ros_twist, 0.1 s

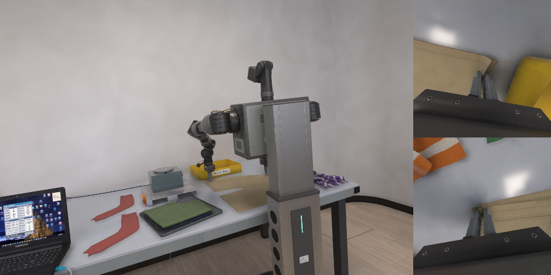R 528 -209 16, 1 1 -100, -100 -5 -1, 8. L 629 209 14, 0 0 -100, 100 5 0, 6. Base. Camera -1084 612 545, 97 -23 -12, -24 -96 -11

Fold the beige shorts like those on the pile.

right_twist: {linear: {x: 0.000, y: 0.000, z: 0.000}, angular: {x: 0.00, y: 0.00, z: 0.00}}
right_gripper: {position: 0.006}
left_twist: {linear: {x: 0.000, y: 0.000, z: 0.000}, angular: {x: 0.00, y: 0.00, z: 0.00}}
left_gripper: {position: 0.006}
cmd_vel: {linear: {x: 0.000, y: 0.000}, angular: {z: 0.00}}
